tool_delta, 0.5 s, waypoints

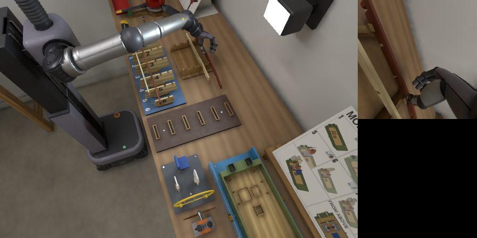R 115 761 790, 11 92 -38, 93 4 36, 22, tips 13 22 104, 18 57 105, 4 56 105, -10 57 102. Base. Camera 843, -3 88 47, 100 4 0

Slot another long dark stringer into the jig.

R513501531500501501499t500500500m500500500r500500500 B500500500
